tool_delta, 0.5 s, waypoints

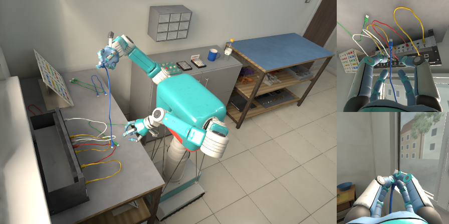R -177 508 831, -4 -26 -96, -71 69 -16, 4, tips 0 1 121, 7 0 123, 0 18 122, -9 0 121. L -71 912 839, -70 71 2, 49 51 -71, 36, tips 0 25 123, 24 0 123, 0 -24 123, -25 0 123. Base. Camera 1164, 10 66 75, 99 -14 0

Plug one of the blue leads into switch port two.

R500498505502500499496t500516488i473500479m505470480r519505487 L501476517500500500499i500500500m500501500r501500500 B500500500
